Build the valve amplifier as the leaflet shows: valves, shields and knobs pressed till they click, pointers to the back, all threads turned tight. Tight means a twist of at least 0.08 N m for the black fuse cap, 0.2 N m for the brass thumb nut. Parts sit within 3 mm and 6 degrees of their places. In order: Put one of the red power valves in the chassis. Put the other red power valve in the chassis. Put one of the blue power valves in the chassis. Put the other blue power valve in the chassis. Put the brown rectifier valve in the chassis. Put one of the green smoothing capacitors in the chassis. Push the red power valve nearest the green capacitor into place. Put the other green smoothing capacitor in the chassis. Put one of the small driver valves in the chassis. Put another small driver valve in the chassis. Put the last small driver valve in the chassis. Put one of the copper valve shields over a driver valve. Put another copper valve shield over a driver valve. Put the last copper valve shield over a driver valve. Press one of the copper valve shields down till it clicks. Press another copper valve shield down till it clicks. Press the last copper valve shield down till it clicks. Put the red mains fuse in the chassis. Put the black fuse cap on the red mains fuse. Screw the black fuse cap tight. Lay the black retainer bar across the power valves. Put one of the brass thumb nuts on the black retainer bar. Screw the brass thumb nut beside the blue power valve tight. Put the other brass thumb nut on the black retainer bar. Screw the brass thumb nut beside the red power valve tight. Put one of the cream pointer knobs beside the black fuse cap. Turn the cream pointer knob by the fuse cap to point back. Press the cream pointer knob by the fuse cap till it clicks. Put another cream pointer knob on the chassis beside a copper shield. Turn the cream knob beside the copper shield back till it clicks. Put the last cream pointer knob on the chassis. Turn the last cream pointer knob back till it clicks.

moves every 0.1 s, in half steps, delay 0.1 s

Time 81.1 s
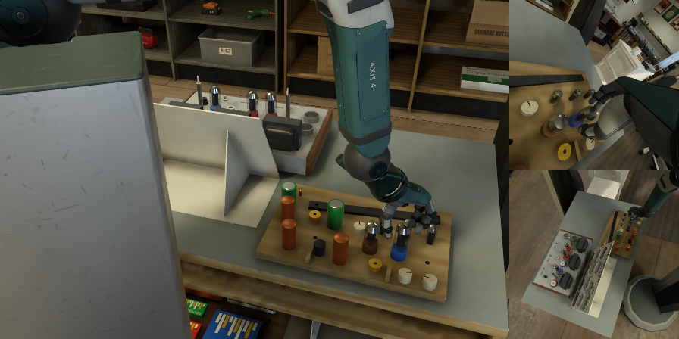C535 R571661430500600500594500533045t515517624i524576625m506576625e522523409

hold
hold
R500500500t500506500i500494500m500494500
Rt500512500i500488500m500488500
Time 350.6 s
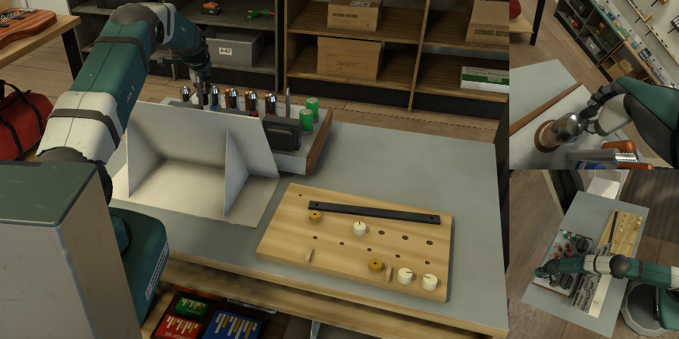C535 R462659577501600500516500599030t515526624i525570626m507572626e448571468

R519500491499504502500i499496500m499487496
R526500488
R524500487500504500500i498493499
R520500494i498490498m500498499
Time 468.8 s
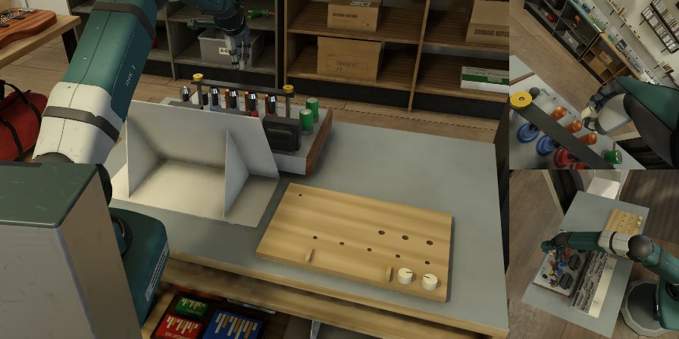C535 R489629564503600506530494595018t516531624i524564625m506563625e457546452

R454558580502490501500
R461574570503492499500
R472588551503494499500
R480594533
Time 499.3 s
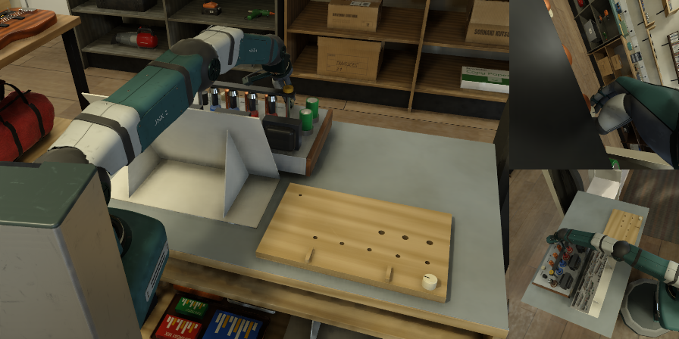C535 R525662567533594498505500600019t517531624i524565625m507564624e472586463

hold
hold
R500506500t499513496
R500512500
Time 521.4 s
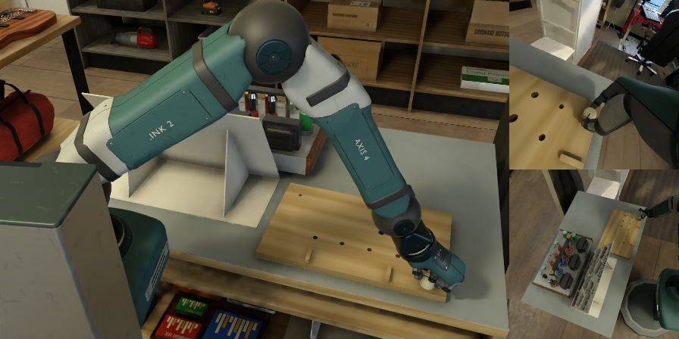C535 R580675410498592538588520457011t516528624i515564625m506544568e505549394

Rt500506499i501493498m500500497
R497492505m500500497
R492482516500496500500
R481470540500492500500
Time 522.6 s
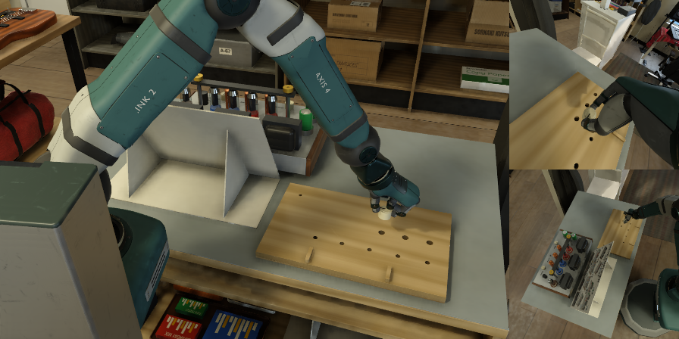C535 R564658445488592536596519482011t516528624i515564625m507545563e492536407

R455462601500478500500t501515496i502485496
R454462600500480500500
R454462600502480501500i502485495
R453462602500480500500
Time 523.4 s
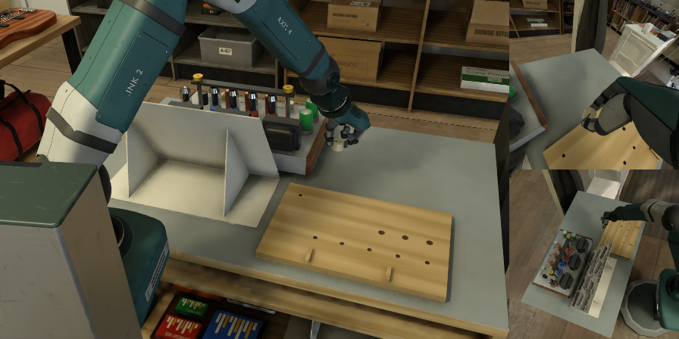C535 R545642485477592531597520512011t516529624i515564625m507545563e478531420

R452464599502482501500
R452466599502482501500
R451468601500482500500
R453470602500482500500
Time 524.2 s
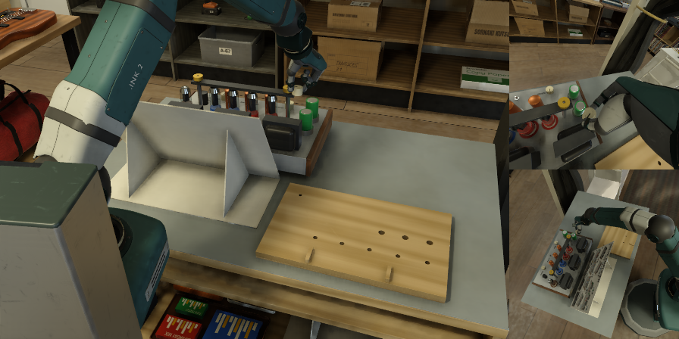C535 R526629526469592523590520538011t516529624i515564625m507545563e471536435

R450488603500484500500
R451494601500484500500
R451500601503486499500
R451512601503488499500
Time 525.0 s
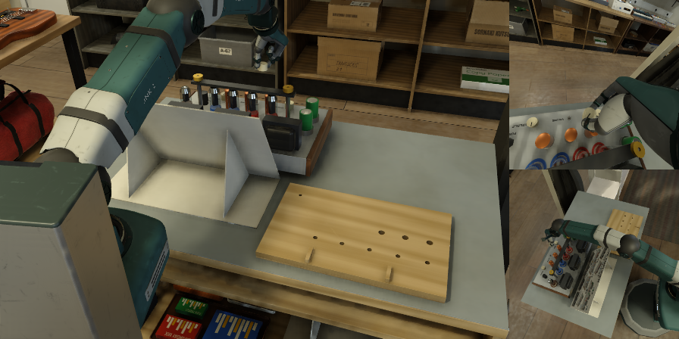C535 R506633568465592516580521556011t516529624i515564625m507545563e467563459

R481590542
R490578522502498501500
R496556509
R498530504t500512497i502488497
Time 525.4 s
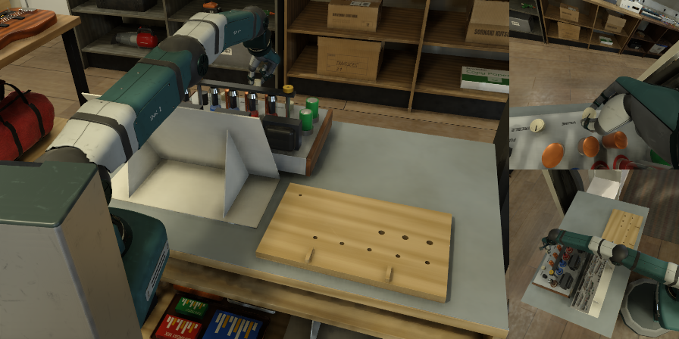C535 R502650575465592515579520558011t516529624i515564625m507545563e467585466

R499512502t499507498i501492498
Rt499506499i501494499
Ri501493498
hold
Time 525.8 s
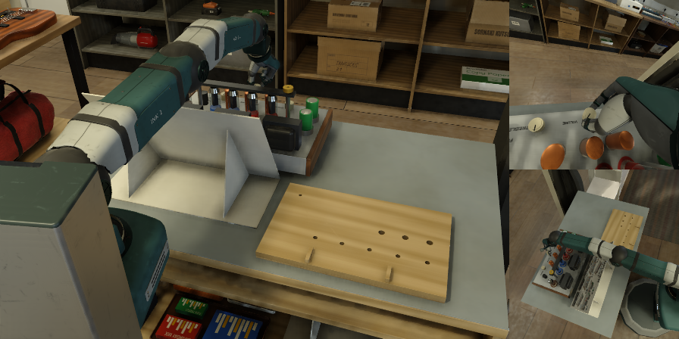C535 R502653576465592516579520558012t515528624i515565626m507545563e467588466

Rm500500501
hold
R501510498e500508500
R501522498e502520501
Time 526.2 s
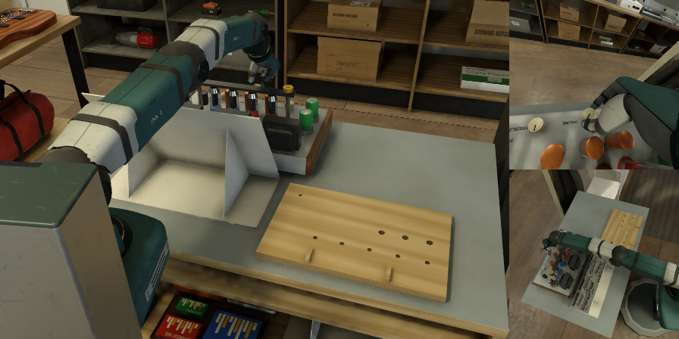C535 R502653576465592516579520558012t515528624i515564625m507545563e467588466

R500528500e500530500
R500520500
R500508500
hold
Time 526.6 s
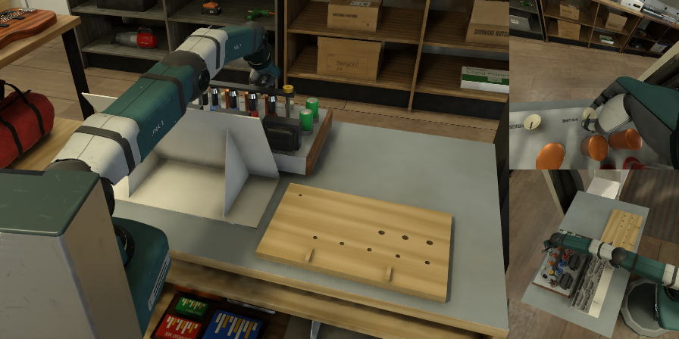C535 R502658575465592516579520558012t515528624i515564625m507545564e467593466

hold
hold
R499508502
R501516503
R501520503
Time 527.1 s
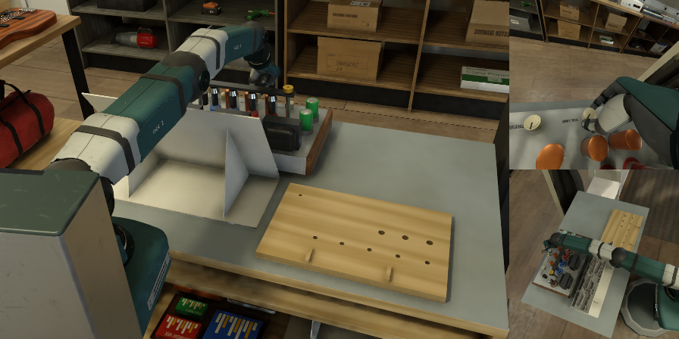C535 R502658576465592516579520558012t515528624i515564625m507545564e467594466

R501514503
R500510500t501507498i501494499
R500504500
hold
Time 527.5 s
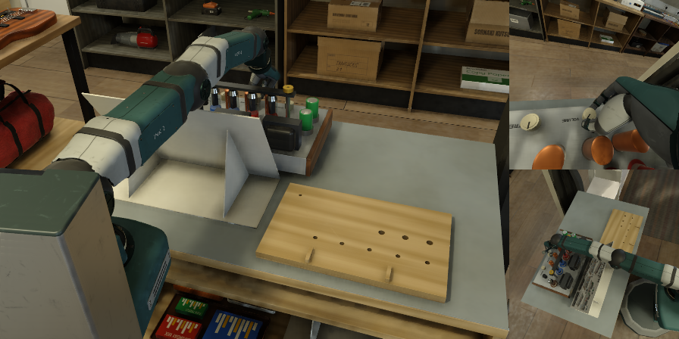C535 R502662576465592516579520558012t515528624i515564625m507545564e467598466

R500500500
hold
hold
hold
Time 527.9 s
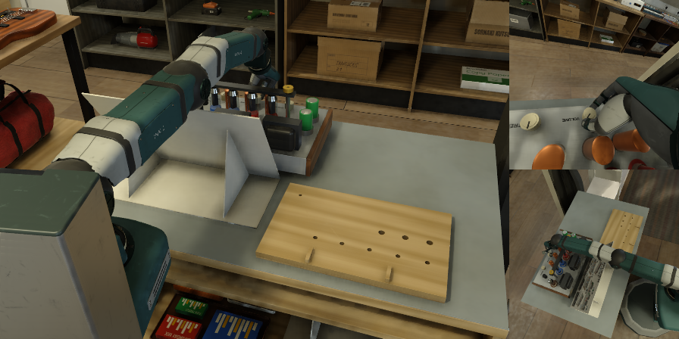C535 R502662576465592516579520558011t515528624i515565626m507545564e467598466

R500498500
hold
hold
hold
R502500501t500503499i500496499
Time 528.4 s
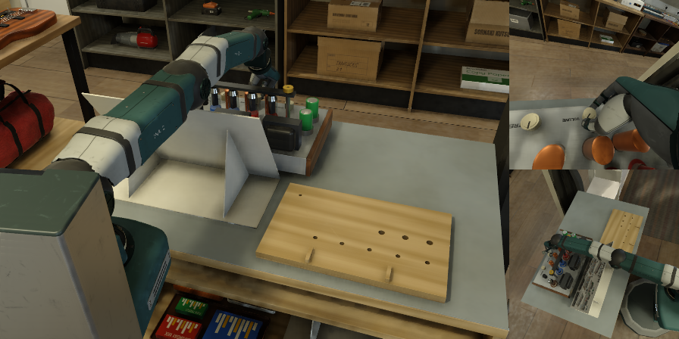C535 R502662576465592516579520558011t515529624i515565626m507545564e467598466

R501500503t500499500i500499500
Rt500498500i500502500
Rt500498500i500504500
hold
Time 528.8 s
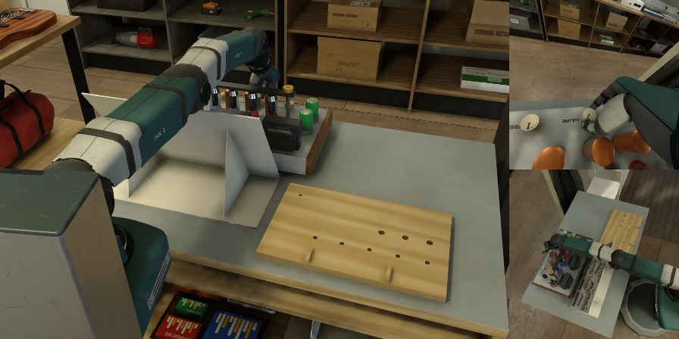C535 R502662576465592516579520558014t515526624i515566626m507545564e467600466

hold
Ri500501500m500499504
Rm500499507
Rm500499507
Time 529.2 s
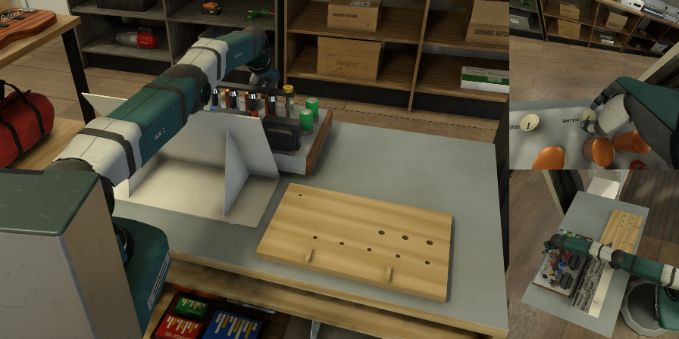C535 R502662576465592516579520558016t515525624i515569626m507544565e467600466

R499500497m500500505
R497500496
Rm500500502
Rm500500502
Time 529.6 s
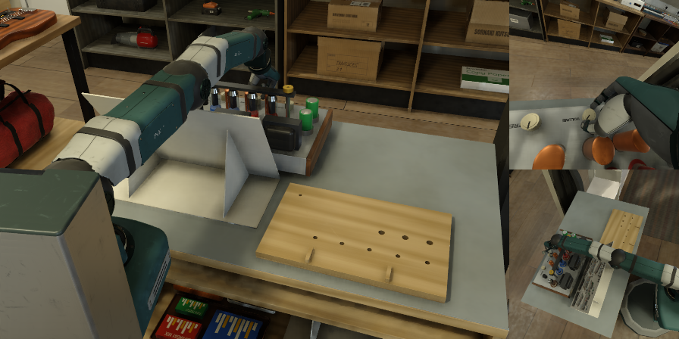C535 R502662576465592516579520558016t515525624i515570626m507543572e467597466

R500500500
hold
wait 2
R500488500
R500478500501498498500
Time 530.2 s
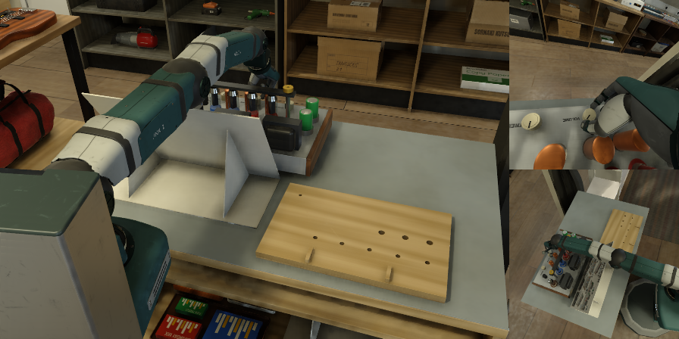C535 R502661576465592516579520558016t515525624i515570626m507543574e467597466

R503480499501490494500
R505490498500482487500t500504501i500493500
R507498499499476482500
R507498499501472478500t500504500i500493499
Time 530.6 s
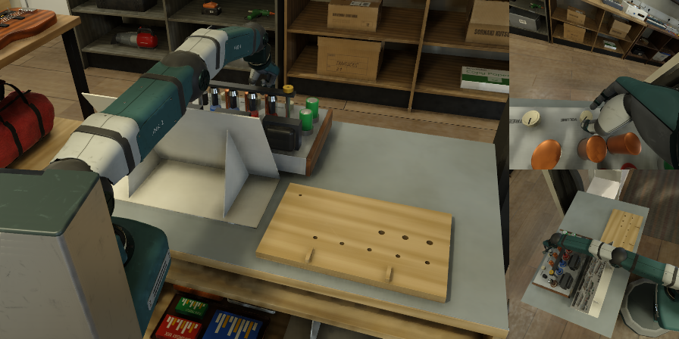C535 R503658576470594513574515566013t515527625i515566626m507543574e467593466

R508498497501472478500t500506500i501493500
R508498497501472478500t500506500i501494500
R508498497499472478500t500505500i501494500
R508500497499472478500t500506500i501494500
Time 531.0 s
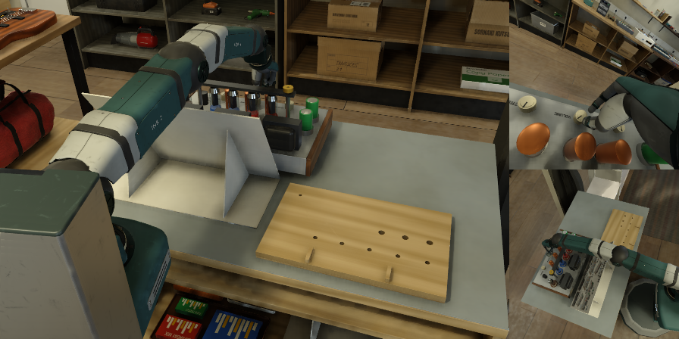C535 R505658575483598508560504580003t515533625i516558626m507543574e467588465

R508500497500472476500t500506500i501494500
R506500496502474477500t500506499i500495499
R505504498500478480500t500506499
R503510499500484487500t500505498i501494498
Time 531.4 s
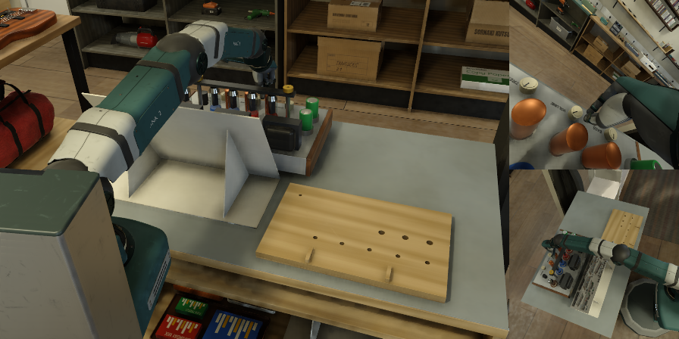C535 R507658574498600507543495590000t515539625i516552626m507543574e467584464

R503522499499492493500m500500497
R501526498
R500518500m500500497
Rm500500497
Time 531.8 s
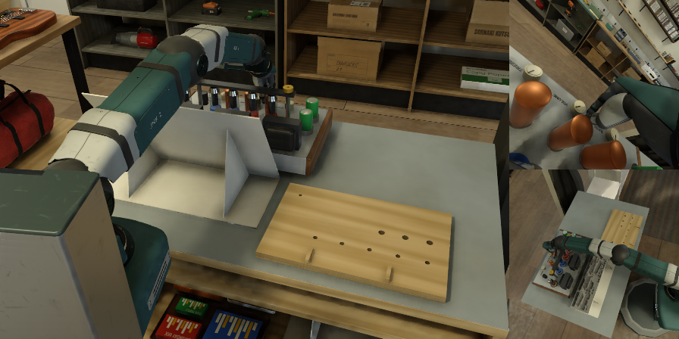C535 R508663574503600506537493592000t515540624i517551625m507543571e467585465

hold
Ri500496499
Rt500503499
R492500503i501496499
R487500505500498500500
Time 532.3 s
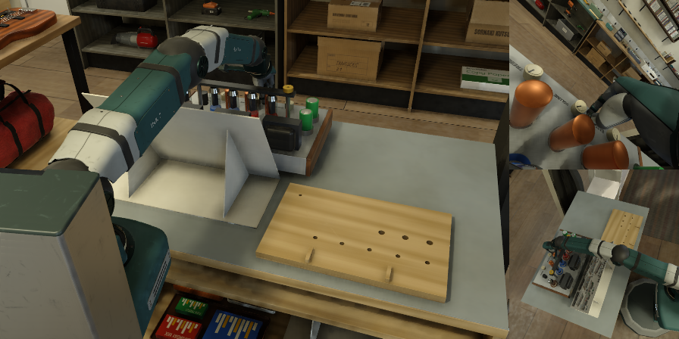C535 R508663574503600506538493592000t515540624i517551626m507543569e467586465

R490500507
R498500508
R500500509t501506498i501495498
R498500508t502511496i502489495m500500499
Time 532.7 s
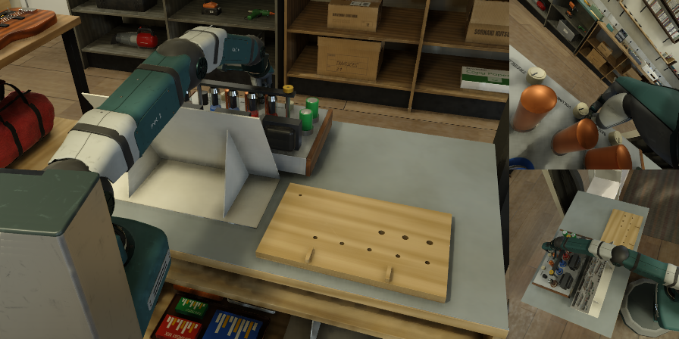C535 R506663575503600506537493593000t515540624i517550625m507543569e466587465

R499500506t502515495i502485494m500500497
R501500507
R506500505m500500497
R513500501t504511497i501489496m500501497
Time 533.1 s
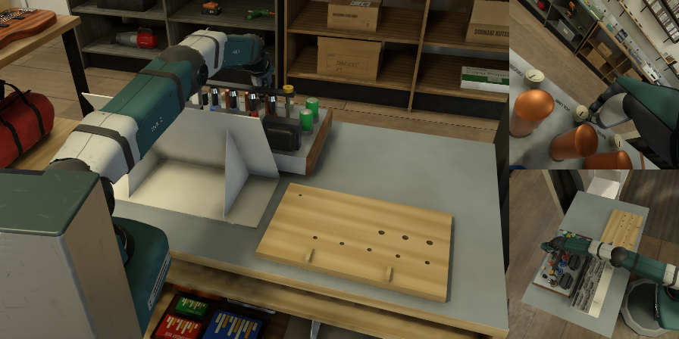C535 R506663577503600506537493593000t513542624i518549625m507543566e466591466

R512500499t503503500i499499500m500501499
R507500499502502501500m500500503
Rt503505499m500499506
R503498499500500500500t503514495i501487495m500500502
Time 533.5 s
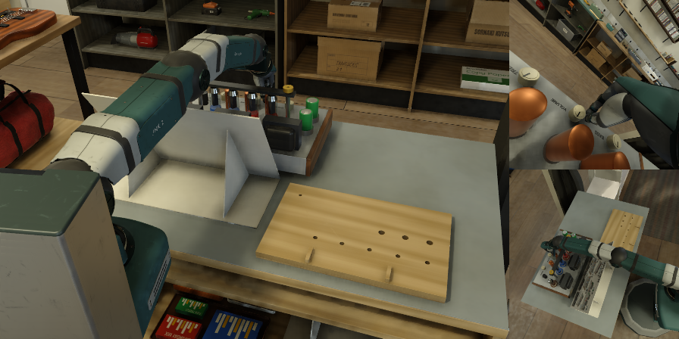C535 R508663577503600506537493592000t513541625i518551626m507544565e467593466

Rt503515494i502485494m500501498
Rt504516494i503484493m500500497
Rt504514495i503487495m500500497
Rt504508497i502493497m500500497
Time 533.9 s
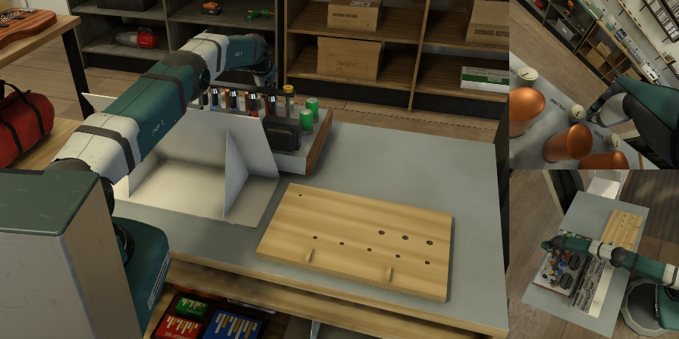C535 R508663577503600506537493592000t512542624i517550625m507544566e467593466

R493500501t502503499i499498499m500501498
R487500500500498500500t502502499m500500501
R488498501i500497499m500500503
R496500503t502503499
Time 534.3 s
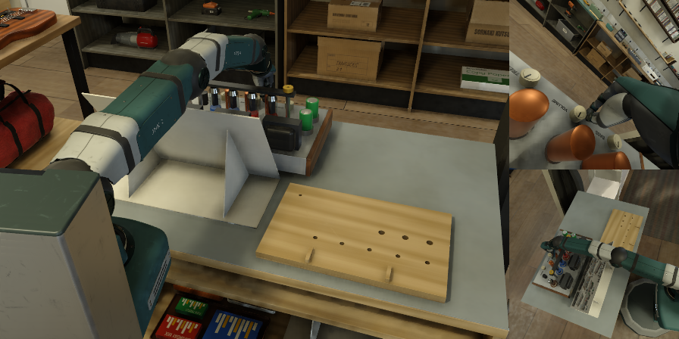C535 R507663577503600506537493593000t513542624i518552626m507545564e466592466

R505500503t502503499m500500502
R513500501500502500500i500497499m500500502
R511498501
hold
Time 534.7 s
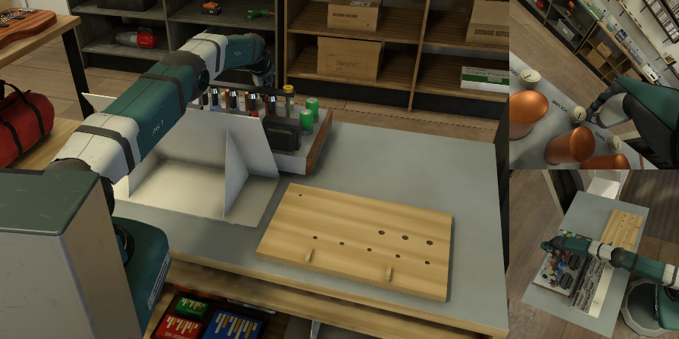C535 R508663578503600506537493593000t513541624i518552626m507544567e467593466

hold
R500486500
R500470500t501502499
R498460499
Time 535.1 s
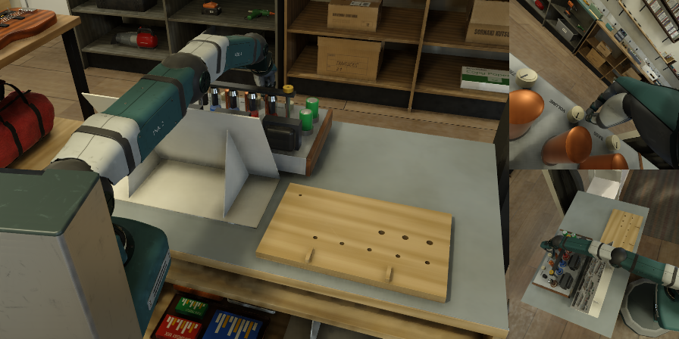C535 R508662578503600506537493592000t513541624i518552626m507544568e467593466

R492460498497498501500
R480466495492498503500
R469474495489496504500
R471492495492496503500
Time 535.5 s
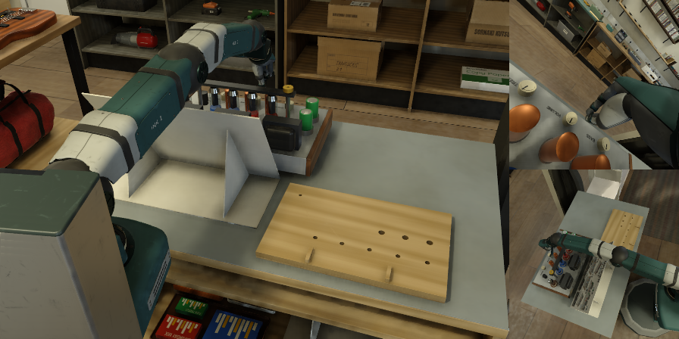C535 R507655577502600505537494593000t513541623i518552626m507544568e466588466

R484510497495498502500
R495524497
R498532499
R498524499
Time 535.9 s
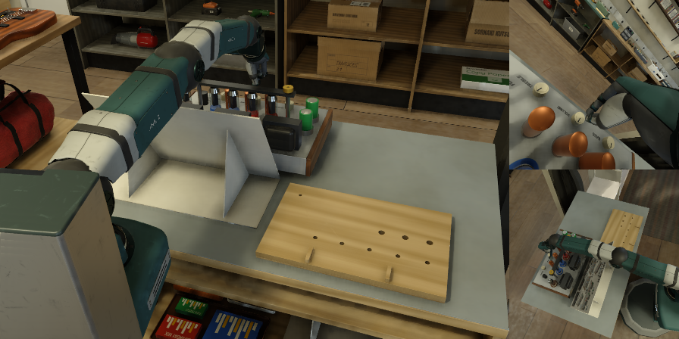C535 R502655576500600500535500594000t513541623i518551626m507544568e465589466

R500510500
hold
hold
Ri501498499
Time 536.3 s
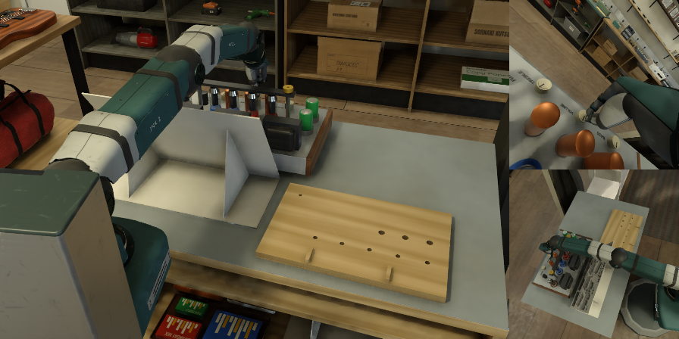C535 R502658576500600500535500594000t513541623i518551625m507544568e465590466

R500500500
R500502500
R500508500
R500514500
R500520500
R500524500
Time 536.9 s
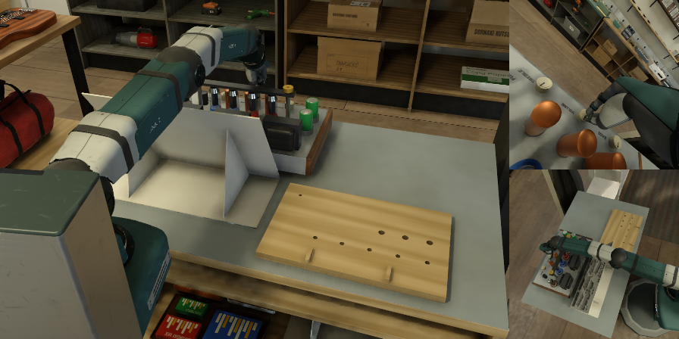C535 R502659576500600500535500594000t513541623i519551625m507544568e465591466

R500532500t502508497i500493497
R500538500t503515495i501486495m500500499
R498538499t503517494i501486494m500500497
hold
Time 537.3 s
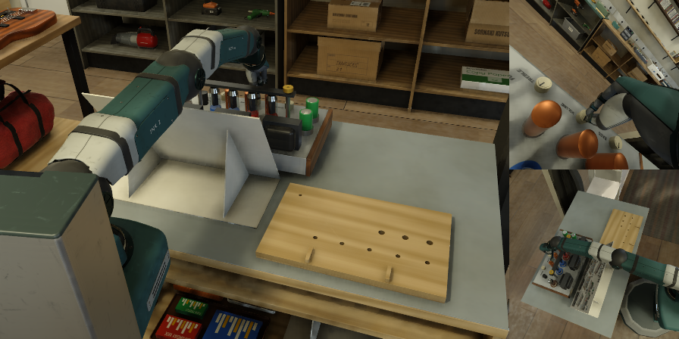C535 R502660576501600501535499594000t513541623i520549625m507544568e465593467

Rt504515495i498489495m500500497
Rm500501498
R504534502m500501498
R503524504t505514495i497495497
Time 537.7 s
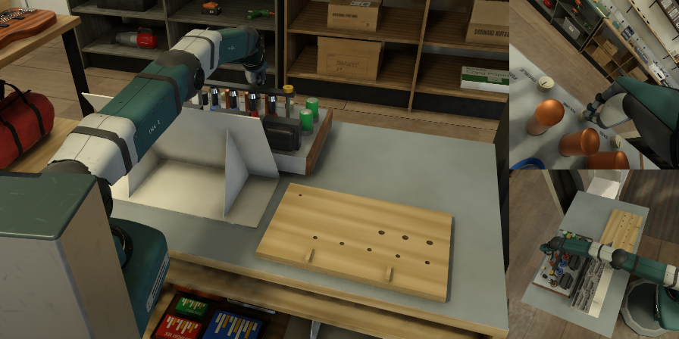C535 R502660576500600500535499594000t511544623i523542622m507545564e465593467

R503510504t505514496
R505486504i497494497
R503462504
R500448500t504501499i497499499m500501498
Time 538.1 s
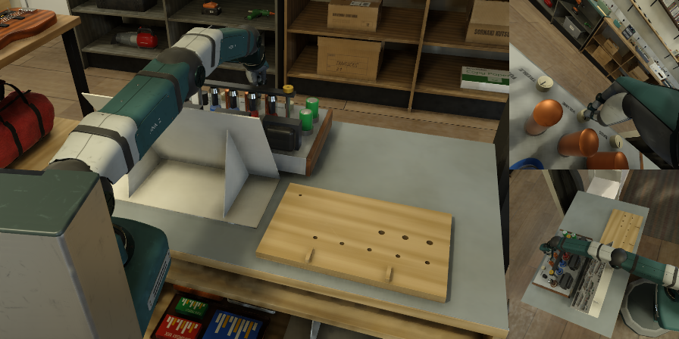C535 R502660576500600499535501594000t511548622i522544623m507545563e465591466

R498454499t503496501i496503501m500500499
R497472501i497503501m500499502
Rt504498501i499502501m500498504
R498496499i501502501m500499504
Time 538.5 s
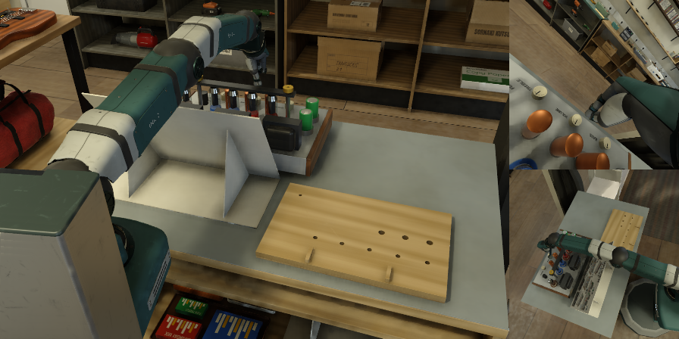C535 R502650576500600500535500594000t509547622i519546624m507545562e465587466

Rm500499503
Rt504495501i500506502m500500504
Ri500506502m500500505
R502502501i500505502m500500505
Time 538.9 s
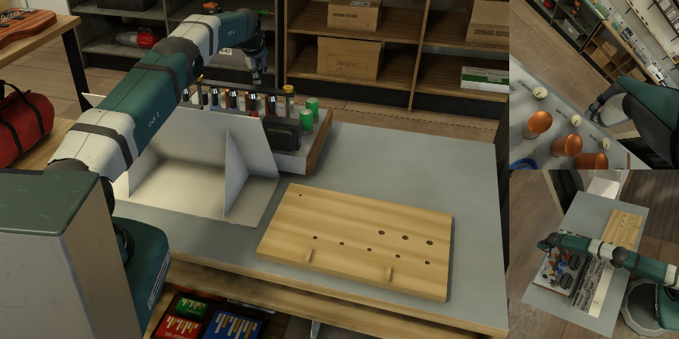C535 R502650576500600500535500594000t509546622i519546624m507544567e464586466

Rt504499501i501502501m500500502
Rm500500499
R501496498t503499500
R499480497t503497501i500503501m500500498
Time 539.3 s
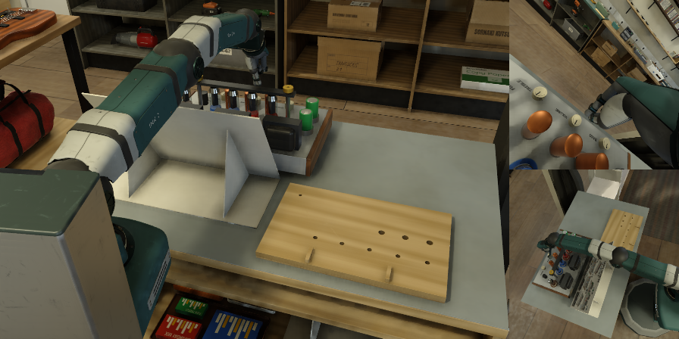C535 R502650576500600500535500594000t509546622i520547624m507544571e465587466

R500460496m499500500
R500432491498498499500t503498501i501503501
R501408483495494496500t503498501
R506406468488486492500t502485504i499515504m500500501
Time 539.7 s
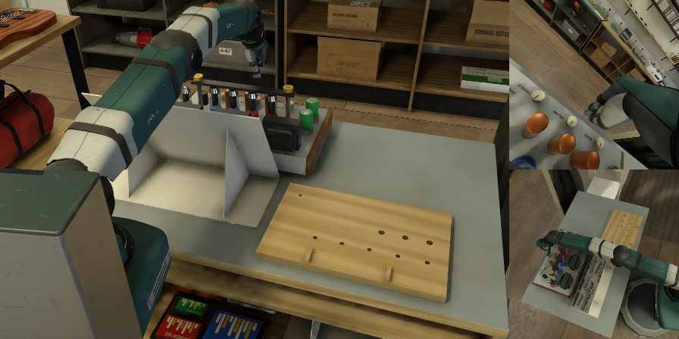C535 R502642575501600499535500594000t509545621i520547625m506544570e464581465

R513418453481478489500t499462504i499538504m500500503
R519434449479474488500t501451501i498551500m500500504
R520446448477472487500t503459498i498543496
R519454445477470487500i498525495
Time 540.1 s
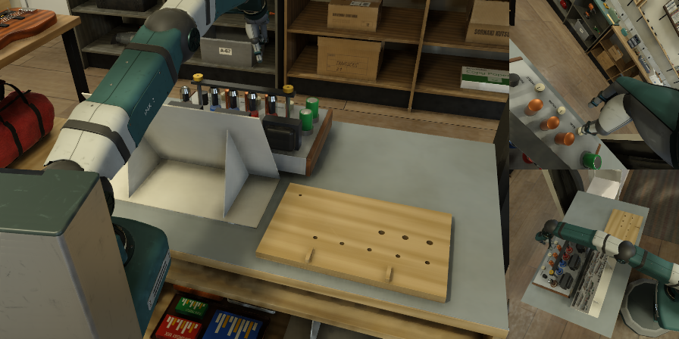C535 R505624567509599489522509597035t510512626i520580629m506544573e465571461

R518458447478472490500i498509497
R516466457482478492500t501498499
R512476470486484496500t501499500
R506488483492490498500t501500500i499502499
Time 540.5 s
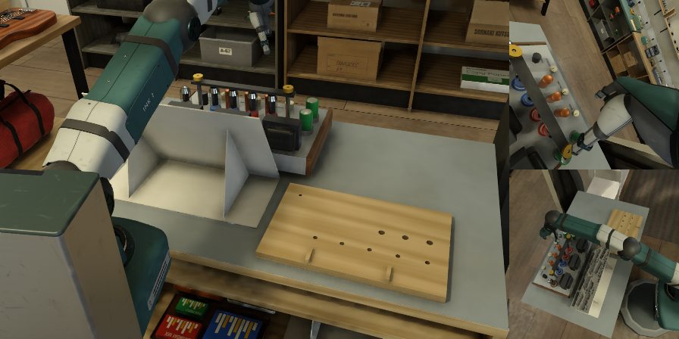C535 R509615556520596478503522598069t513489623i517602625m506544574e466565458

R503496493
R502498496t501501501i498503499
hold
R500500500500500500500
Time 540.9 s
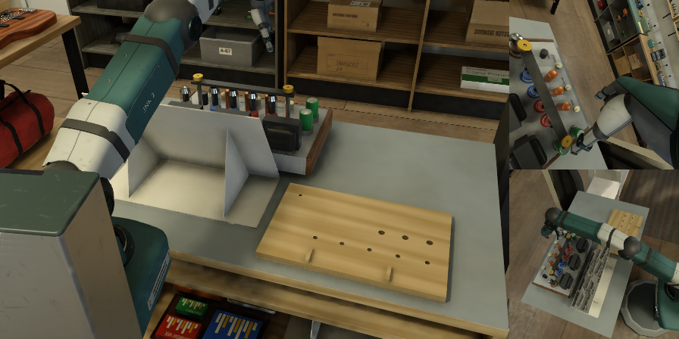C535 R510613553522594476500525597068t514489623i516601625m506544574e466565458

hold
hold
hold
hold
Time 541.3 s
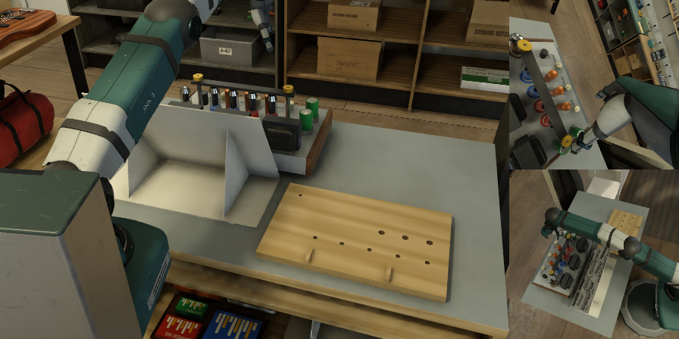C535 R510613553522594476499525597069t515490624i515604624m506544574e466565458

hold
hold
hold
hold
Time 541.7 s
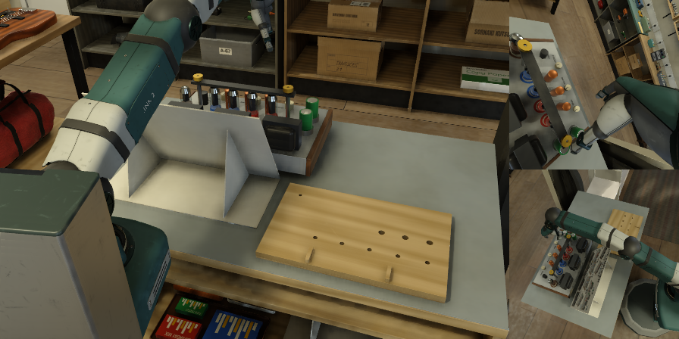C535 R510613553522594476500525597069t515490624i515604624m506544574e466565458

done
